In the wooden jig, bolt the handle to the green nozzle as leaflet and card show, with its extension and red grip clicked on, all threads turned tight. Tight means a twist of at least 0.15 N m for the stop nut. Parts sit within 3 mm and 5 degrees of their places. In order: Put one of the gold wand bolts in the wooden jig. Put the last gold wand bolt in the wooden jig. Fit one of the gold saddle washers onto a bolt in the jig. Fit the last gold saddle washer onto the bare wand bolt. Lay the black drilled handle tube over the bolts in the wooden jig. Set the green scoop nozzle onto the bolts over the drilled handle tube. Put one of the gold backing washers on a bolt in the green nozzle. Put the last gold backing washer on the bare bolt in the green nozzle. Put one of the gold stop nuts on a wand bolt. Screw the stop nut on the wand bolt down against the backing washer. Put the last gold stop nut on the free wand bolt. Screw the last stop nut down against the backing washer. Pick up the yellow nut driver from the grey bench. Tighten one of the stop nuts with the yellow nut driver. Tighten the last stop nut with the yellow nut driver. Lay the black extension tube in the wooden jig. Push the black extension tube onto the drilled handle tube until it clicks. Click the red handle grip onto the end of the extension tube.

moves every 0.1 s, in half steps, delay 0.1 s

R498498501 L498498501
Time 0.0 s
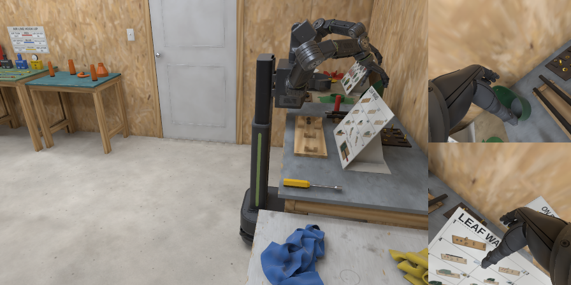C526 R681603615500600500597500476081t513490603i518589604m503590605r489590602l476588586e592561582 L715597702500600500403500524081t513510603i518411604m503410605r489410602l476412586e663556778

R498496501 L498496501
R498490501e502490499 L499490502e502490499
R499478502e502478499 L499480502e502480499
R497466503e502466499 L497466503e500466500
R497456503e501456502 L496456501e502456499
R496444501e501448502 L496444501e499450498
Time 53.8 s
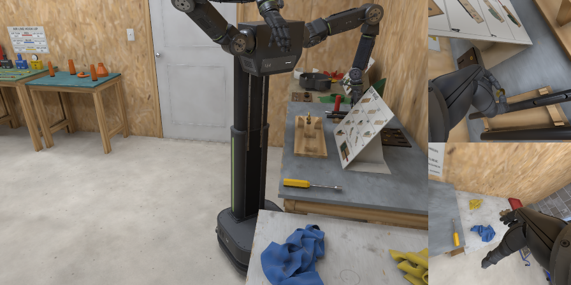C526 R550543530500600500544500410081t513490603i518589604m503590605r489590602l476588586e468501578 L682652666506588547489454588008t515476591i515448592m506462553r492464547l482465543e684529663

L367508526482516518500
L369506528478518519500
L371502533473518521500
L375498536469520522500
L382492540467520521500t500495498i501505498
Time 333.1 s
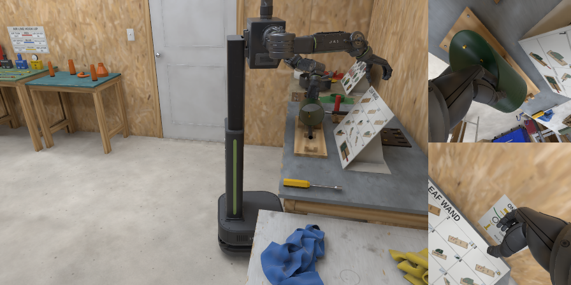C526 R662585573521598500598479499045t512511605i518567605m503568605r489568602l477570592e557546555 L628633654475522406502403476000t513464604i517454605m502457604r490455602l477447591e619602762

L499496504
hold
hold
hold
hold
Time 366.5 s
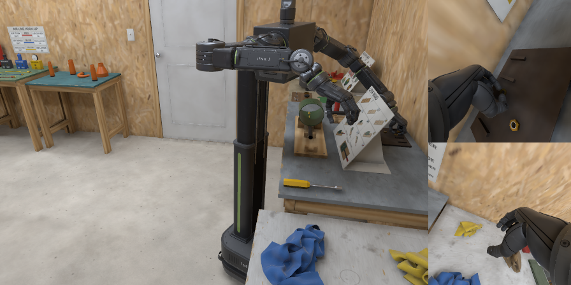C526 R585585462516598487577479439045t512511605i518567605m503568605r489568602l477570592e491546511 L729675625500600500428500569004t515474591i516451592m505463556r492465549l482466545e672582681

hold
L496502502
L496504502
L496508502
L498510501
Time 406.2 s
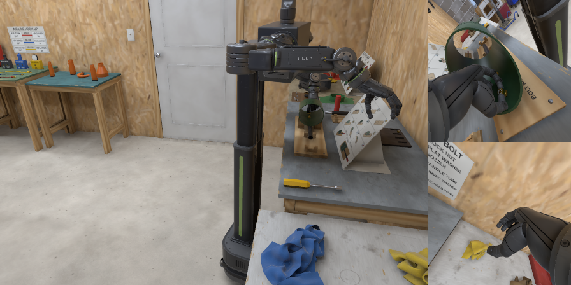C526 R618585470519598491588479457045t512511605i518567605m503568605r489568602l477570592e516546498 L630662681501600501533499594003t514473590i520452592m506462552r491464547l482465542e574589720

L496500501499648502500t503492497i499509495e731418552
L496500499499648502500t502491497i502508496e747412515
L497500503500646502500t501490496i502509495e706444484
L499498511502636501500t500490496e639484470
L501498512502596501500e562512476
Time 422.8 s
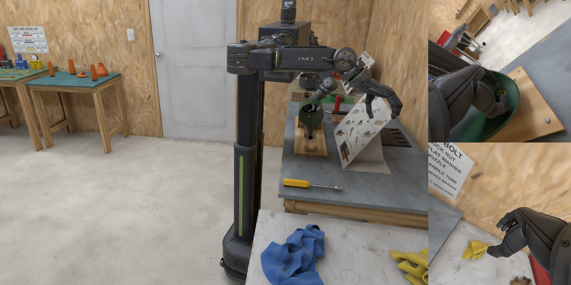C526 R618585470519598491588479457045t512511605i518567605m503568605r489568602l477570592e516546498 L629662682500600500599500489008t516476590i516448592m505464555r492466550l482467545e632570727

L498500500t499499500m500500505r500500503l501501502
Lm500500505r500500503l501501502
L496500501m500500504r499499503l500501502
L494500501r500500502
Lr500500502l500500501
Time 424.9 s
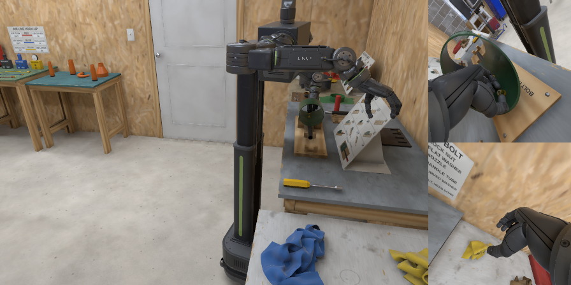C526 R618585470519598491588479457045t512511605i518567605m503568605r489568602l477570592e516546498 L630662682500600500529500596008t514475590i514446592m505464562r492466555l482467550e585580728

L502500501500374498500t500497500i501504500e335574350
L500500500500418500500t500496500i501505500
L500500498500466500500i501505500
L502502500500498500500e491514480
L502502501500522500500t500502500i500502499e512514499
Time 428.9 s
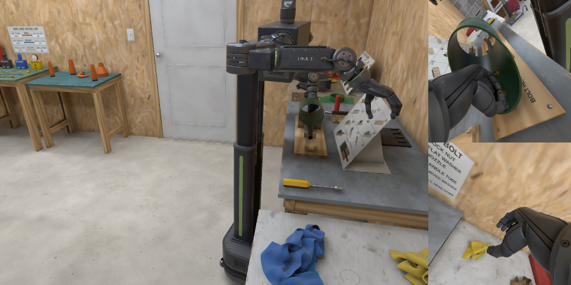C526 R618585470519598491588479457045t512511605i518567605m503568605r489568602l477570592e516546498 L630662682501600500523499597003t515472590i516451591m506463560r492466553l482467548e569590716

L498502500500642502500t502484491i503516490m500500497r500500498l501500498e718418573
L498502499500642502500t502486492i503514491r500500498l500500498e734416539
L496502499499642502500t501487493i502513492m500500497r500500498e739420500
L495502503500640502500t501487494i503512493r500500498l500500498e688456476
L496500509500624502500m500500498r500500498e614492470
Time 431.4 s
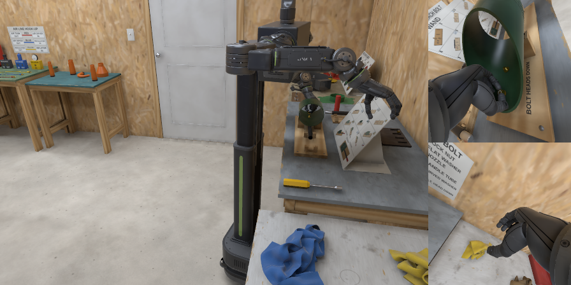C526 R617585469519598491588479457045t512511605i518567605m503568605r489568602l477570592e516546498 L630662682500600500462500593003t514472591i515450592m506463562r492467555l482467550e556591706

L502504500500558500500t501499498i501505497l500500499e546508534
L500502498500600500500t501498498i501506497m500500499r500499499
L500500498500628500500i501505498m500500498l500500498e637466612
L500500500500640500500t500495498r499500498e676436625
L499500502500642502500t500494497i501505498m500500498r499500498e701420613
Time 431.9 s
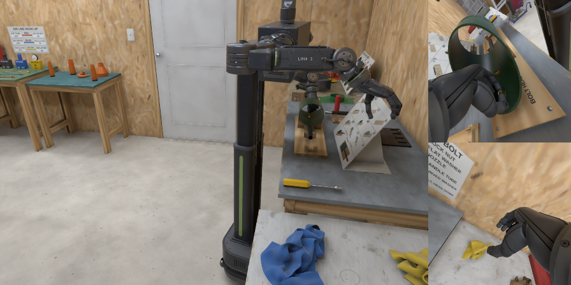C526 R618585470519598491588479457045t512511605i518567605m503568605r489568602l477570592e516546498 L630662681501600500519499598003t515474590i516452591m506463560r492466554l482467549e568591715

L496502501500642502500t500493497i501506498m500500498l500500499e716418580
L496500501500642502500t500492497r500499498l500500499e732416545
L496500499500642502500i501507497m500500498l500500498e739418508
L495500503500640502500t501491496i501508496r500499498e701448479
L496500509500628502500t500493497i500506497e632484469
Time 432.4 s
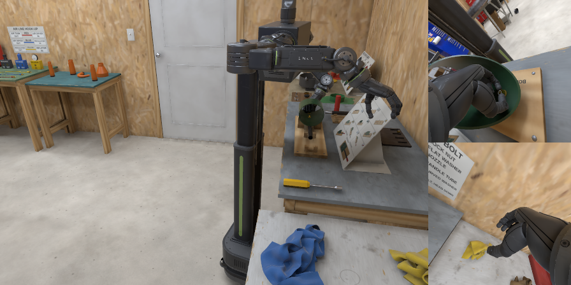C526 R618585470519598491588479457045t512511605i518567605m503568605r489568602l477570592e516546498 L629663681501600500595499532003t515473590i516452591m506463558r492465551l482467546e614574731

L498498509500584502500t500497499i500502499m500500501r500500501l500500501e570498476
L500498506500534502500t499500500i501499500e534496487
L497498505500504500500t500501500i501498500
L497500505500496500500t500502500i500498500
L499500502t500503500i500497500
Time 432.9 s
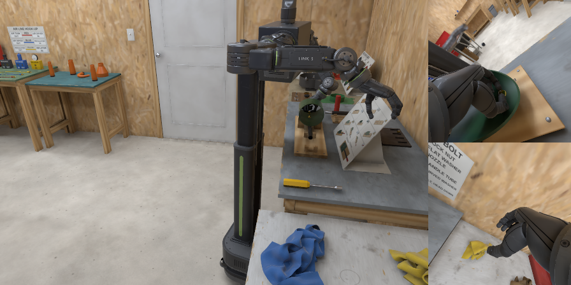C526 R618585470519598491588479457045t512511605i518567605m503568605r489568602l477570592e516546498 L629662682500600500599500488005t515474590i516450591m506463558r492465552l482467547e632571727

Lt500503500
Lt500501500i500497500m500500501l500500501
Lt500499500i499498500m500500502r500500501
Li499498500
Lm500500502r500500502l501500501
Le486510503
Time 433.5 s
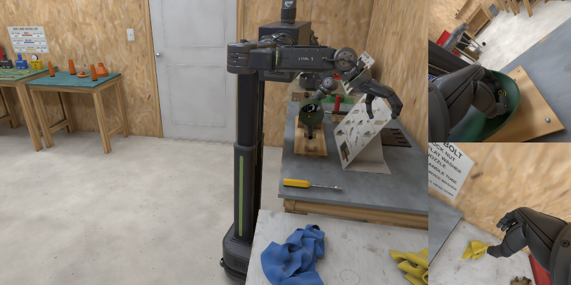C526 R618585470519598491588479457045t512511605i518567605m503568605r489568602l477570592e516546498 L629663682500600500599500489008t515476590i515446591m506463560r492465553l481467548e632570727

L498500500m500500502l501500501e479516505
L498500500500476500500l500500501e472504511
L498500500500434500500r500501501e483470515
L500500498500394500500e454466524
L503500497500370500500e367512529
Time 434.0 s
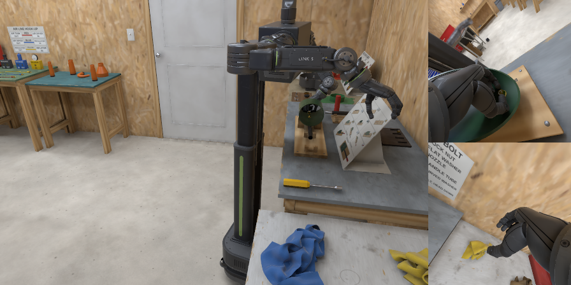C526 R618585470519598491588479457045t512511605i518567605m503568605r489568602l477570592e516546498 L629662682500600500600500503008t515475590i515446591m506463562r492466554l482467549e628570728

L505500503500358500500i499500500e289558515
L502498510500354500500e249582484
L499498511500352500500e259578451
L497500505500352500500e286562426
L501500504502352500500e296570384
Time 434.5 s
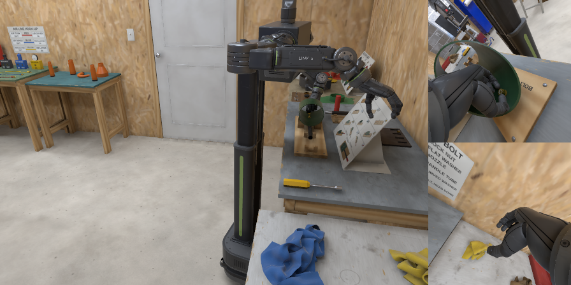C526 R618585470519598491588479457045t512511605i518567605m503568605r489568602l477570592e516546498 L630662682500600500550501586008t515475590i515446591m506463562r492466555l482467550e590579729

L502500501502352500500e305582336
L500502502500372500500t500496500i501504500e346570336
L498502499500420498500i501505500
L500502498500468498500t500496500
L502502500500498498500i499500500
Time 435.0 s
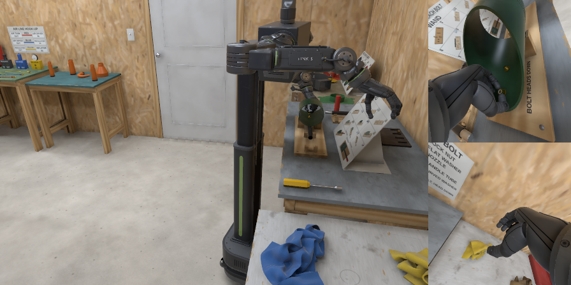C526 R618585470519598491588479457045t512511605i518567605m503568605r489568602l477570592e516546498 L630662682500600500458500591004t515473590i515448592m506463562r492466555l482467550e555593703

L504502501500526500500t500501500i500502499
L502502500500570500500t501491495i502511494m500500498r500500499l500500499
L500502498500610500500t500495497i501509496m500500497r500500498l500500498
L500502500500636500500t500494497i501507497e641468619
L500502500500646500500t500493497m500500498r500500498l501500498e680440628
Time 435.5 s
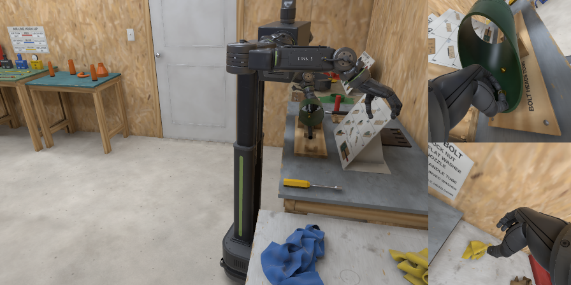C526 R618585470519598491588479457045t512511605i518567605m503568605r489568602l477570592e516546498 L630662682501600500486500599003t515473590i515451591m506463561r492466554l482467549e562592710

L500502500500648502500t500492496i501507497m500500498r500499498e708424613
L498502500500648502500t501490496i502508497e729414583
L496502501500648502500t501490495i502509496m500500498r500499498l500499499e736416544
L496502499499646502500t501489495e739422507
L495502503500644502500t501488495i501510496m500500498l500499499e693454479
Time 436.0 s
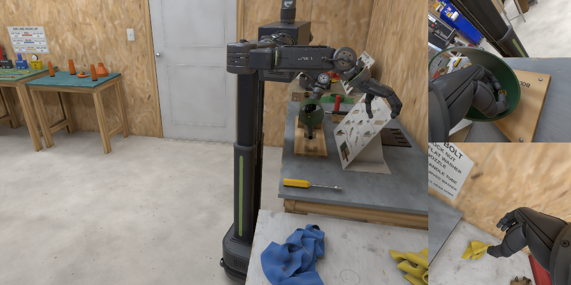C526 R618585470519598491588479457045t512511605i518567605m503568605r489568602l477570592e516546498 L630662681501600500581499559003t515473590i517452591m506463558r492465551l482467547e604577731

L498500509500628502500r500500498l500500499e622492470
L499500511502586501500t500487494i500510495e549516480
L500500506500542500500t501487494i499511494m500500499l500500499e502524491
L499502504500512500500t501491496i500508496
L499502502500494500500t501498499i501502499r500500501
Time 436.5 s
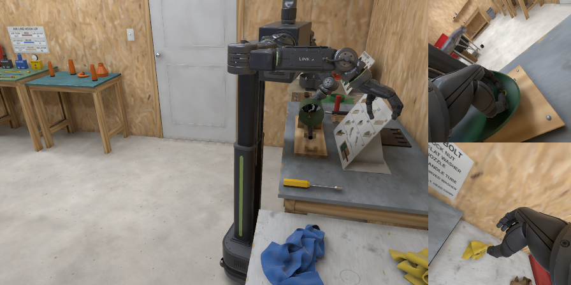C526 R618585470518598491588479457045t512511605i518567605m503568605r489568602l477570592e516546498 L629662682500600500599500483002t515472590i517452592m506463556r492465549l482466545e629573727

L500502502500476500500t500501500i499499500m500500501l500500501
L500502500500444500500t501502500i500498500
L500502500500416500500t501503500i500497500
L500502498498398500500t501503500i500497500e484448518
L502502500498390500500t500503500e402498529
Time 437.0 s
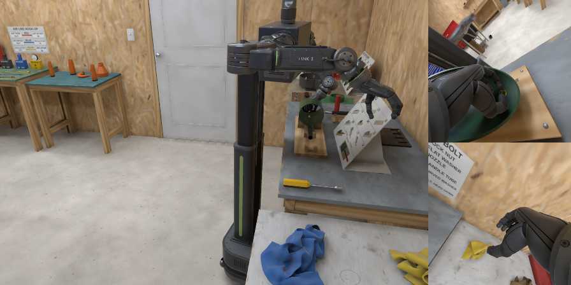C526 R618585470519598491588479457045t512511605i518567605m503568605r489568602l477570592e516546498 L629662682500600500600500509005t515474590i519450592m506463556r492465550l482466546e629569729

L502500501500386498500e314554524
L502498508501376498500e263584499
L500498506502366500500t500499500i498498500m500500502r500500502l500500501e266580470
L497500505500360500500t500498500m500500504e291560447
L501500504500358500500i497498500m500500505r500500503l500500501e300558416
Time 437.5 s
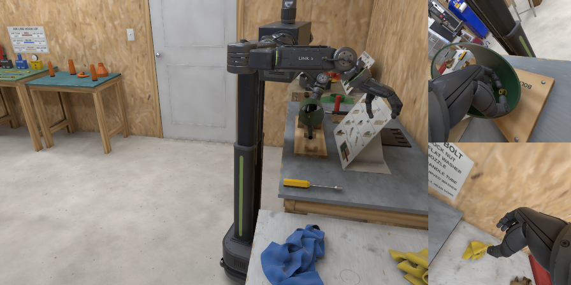C526 R618585470519598491588479457045t512511605i518567605m503568605r489568602l477570592e516546498 L630662681500600500557500582009t515477590i518448591m506463557r492465551l482466546e595577731

L503500503500358498500l500500501e297580363
L501500504500368500500t500497500i499503500m499500503r500501503l501501503e323580342
L498500500500412500500t500495500i500505500
L498500500500460500500i500505500
L500502500500494500500e488514476
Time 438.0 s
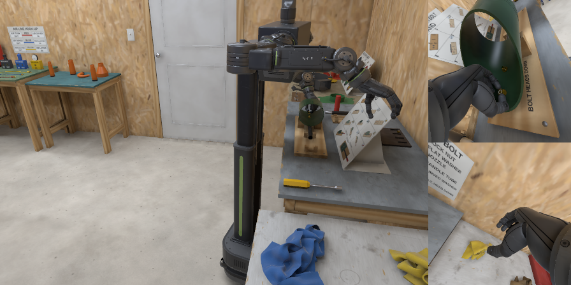C526 R618585470519598491588479457045t512511605i518567605m503568605r489568602l477570592e516546498 L630662682500600500466500594005t515473590i515449592m505463562r492466555l482467549e558591708

L502504501500516500500t500502500i500501500e508512498
L502504501500558500500t501493496i502509495m500500498r500500499l500500499
L502502500500600500500t502488493i503514491m500500497r500500497l500500498
L500502500500628500500t501490495i502511494e637464612
L500502500500638500500t501488494i502513493m501500497l500500498e672442618
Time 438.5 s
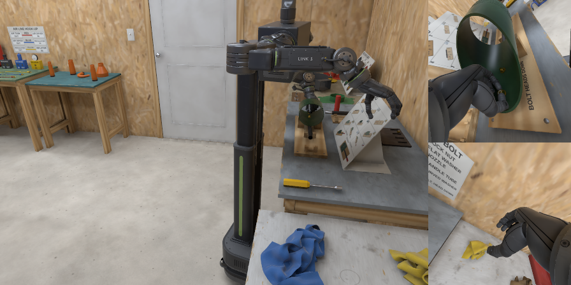C526 R618585470519598491588479457045t512511605i518567605m503568605r489568602l477570592e516546498 L630662682500600500489500599003t515472590i516451592m505463561r492466554l482467549e563592711

L500502500500642500500t500487494r500500498l500500498e700422609
L498502500500642502500t501486493i499513492m500500497r500500498e718420580
L496502501500642502500r500500498l500499498e727420544
L496502499499642502500m500500497r500500498e739420507
L495502503500640502500r500500498l500499498e703446478
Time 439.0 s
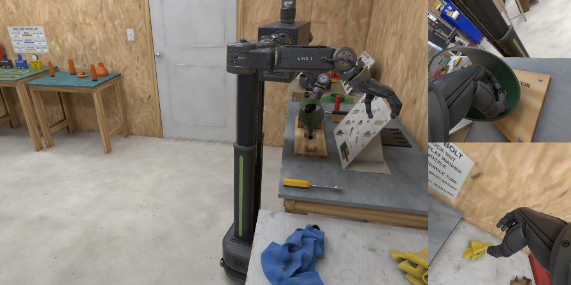C526 R618585470519598491588479457045t512511605i518567605m503568605r489568602l477570592e516546498 L630662681501600500580499560003t516473590i516452591m505463557r492466551l482466546e603577731

L496502509500630502500t500486494i501512493m500500498r500499498e636486466
L498500509500590502500t500485493i501513492m500499498l500499498e558512477
L499500504500548500500t501484492i502514492e506524490
L497502503500516500500t501488494i501512493e481526499
L497502503500496500500t500496498i500504498m500501501l500500501e476518502
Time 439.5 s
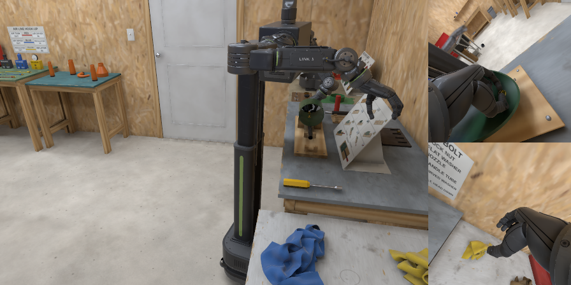C526 R618585470518598491588479457045t512511605i518567605m503568605r489568602l477570592e516546498 L630662682500600500599500484003t515473590i517452591m505463554r492466548l482465543e630572727

L499502502500480500500t500501500i502500500e479506505
L500502500500440500500i502499500l500501501
L500502498500400500500t500502500i501498500e472458521
L501502498500372500500t500503500i500497500e412482528
L504500501500362500500e337526522
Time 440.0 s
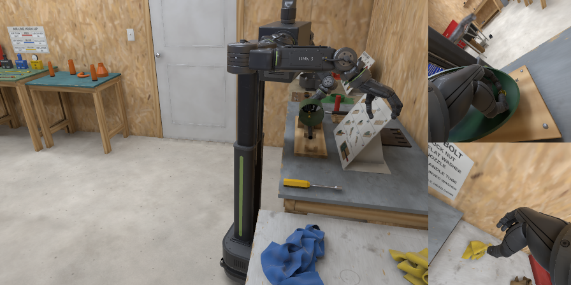C526 R618585470519598491588479457045t512511605i518567605m503568605r489568602l477570592e516546498 L629663681500600500599500511004t515474590i517451591m505464555r492466548l482465544e626571729

L503500505500358500500t500502500e283564498
L500498508500356500500i500497500m500500502r500500502l500500501e277564473
L498500507500356500500t500499500i499497500m500500505r500500503l501501502e296550452
L501500504500356500500i498498500m500500505r500501503l501502503e296564411
L503500503500358498500m500500505r500500502e291588354
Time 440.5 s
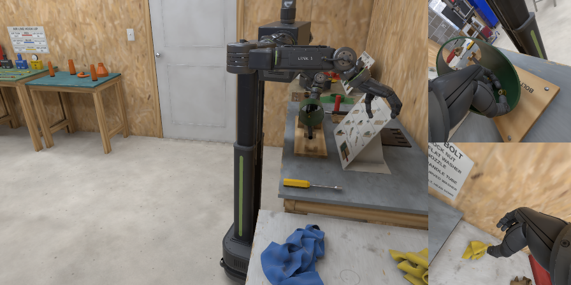C526 R618585470519598491588479457045t512511605i518567605m503568605r489568602l477570592e516546498 L630663682500600500541500591009t515477590i517447591m505464557r492466550l482466545e587580729

L501500504500366500500t500498500i499502500m500500504r500500505l500500504e316592325
L497500503500408500500t500496501i500505501l500500503
L496502501500456500500i500505500
L500502500500492500500t499497500l500500501
L502502501500512500500t499498500i500501500
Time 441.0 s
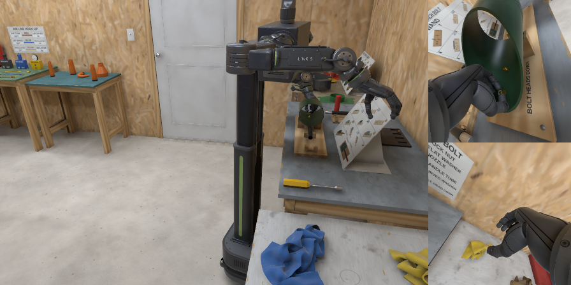C526 R617585469519598491588479457045t512511605i518567605m503568605r489568602l477570592e516546498 L630662682500600500463500593003t515473591i515450592m505464562r492466556l482467550e556593704

L502502501500552500500t500498498i501505498r500500499
L500502500502596500500m500500498l500500499
L500502500500626500500t500497498i501506497r500500498l500500498e637462618
L500502500500638500500i501505498e672440626
L500502500500642502500t501495498m500500498r499500498e695426612
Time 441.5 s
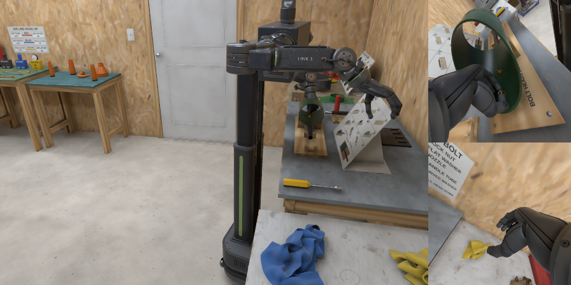C526 R618585470519598491588479457045t512511605i518567605m503568605r489568602l477570592e516546498 L630663681501600500507500600003t515473590i515452591m505464561r492466555l482467549e568591715

L498502500500642502500t501494498i501505498l500499499e714420583
L496502501500642502500t501493498i501506498m500500498r500500498l500499499e726418549
L496502499499642502500t500492497i501506497l500499498e740416512
L497500503499642502500i501507497m500500498r500499498e708442481
L498500509500632502500t500493498i501505498e643478469
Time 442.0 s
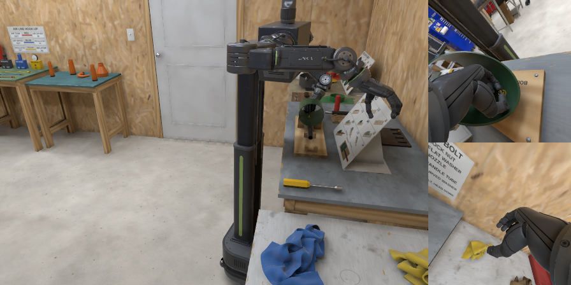C526 R618585470519598491588479457045t512511605i518567605m503568605r489568602l477570592e516546498 L629663681501600500590499543003t516474590i516452591m506464559r492466552l482466547e613575731

L499498511502586500500t500497499i500502499m500499500r500500501l500500501e576494475
L500498506502536500500t500501500i500499500m500500501e536492489
L497498505500504500500t500502500i500499500
Lt500503500i500498500
Lt500503500i500497500
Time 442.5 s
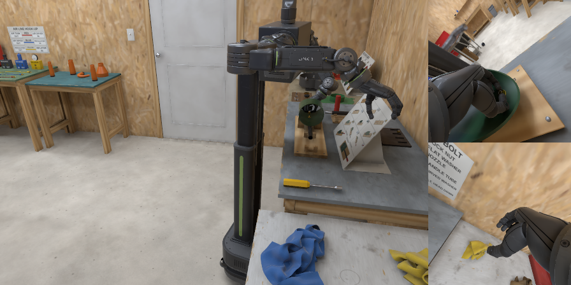C526 R618585470519598491588479457045t512511605i518567605m503568605r489568602l477570592e516546498 L629663682500600500599500488004t516474590i516451591m506464558r492466552l481466547e632571727

Lt500502500
Lt499500500i499497500m500500501
hold
hold
Lt500499500i500499500r500500501
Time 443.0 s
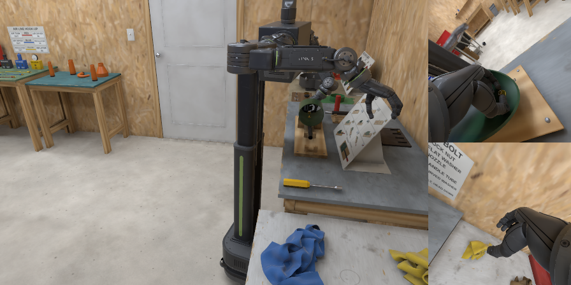C526 R618585470519598491588479457045t512511605i518567605m503568605r489568602l477570592e516546498 L629663682500600500599500489008t515476590i515447591m506464559r492466552l481466547e632570727

Le484510504
L498500500500498500500e475516506
L498500500500466500500i500499500l500501501e472500511
L498500500500424500500
L501500498500394500500e468456522
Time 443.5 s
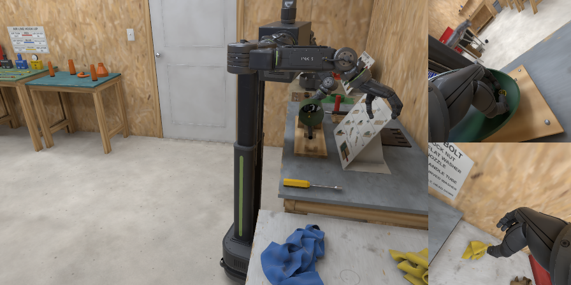C526 R618585470519598491588479457045t512511605i518567605m503568605r489568602l477570592e516546498 L629663682500600500600500500008t515475590i515447591m506464559r492466553l481467548e629571728

L506502499500382500500e396498530
L504500501500378500500e314550524
L502498508500370500500e258584496
L498498509502362500500m500500501e258580465
L498500507502354500500m500500502r500500501l501500501e284560443
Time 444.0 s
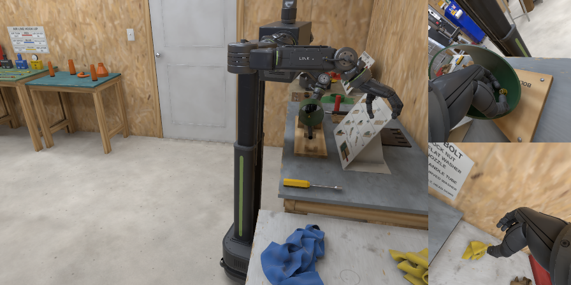C526 R618585470519598491588479457045t512511605i518567605m503568605r489568602l477570592e516546498 L630663681500600499563501577008t515475590i515446591m506464559r492466553l481467548e605574732

L501502504502352500500m500500502r500500502e293562405
L502500501500350500500m500500502l501500501e294582351
L502500501500360498500t499498500i500502500l500500501e320578331
L498502500500404500500t499495500i500504500
L498502499500454500500
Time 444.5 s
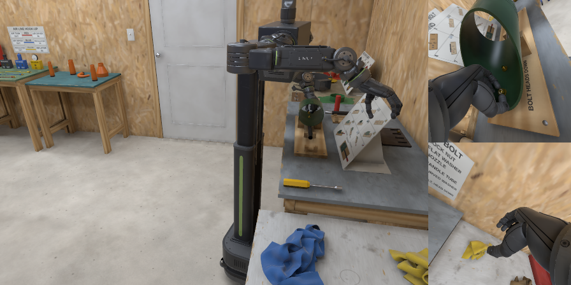C526 R618585470519598491588479457045t512511605i518567605m503568605r489568602l477570592e516546498 L630663682499600500464500593007t515474590i515447591m506464562r492466555l482467550e560589711

L502502500500490500500i500504500
L504502501500514498500t500501500
L502502500500556500500t501499498i501503498r500500499e542506537
L500502498500600500500m500500499l500500499
L501502498500632500500t500496498i500504498m500500498r500500498e630480608
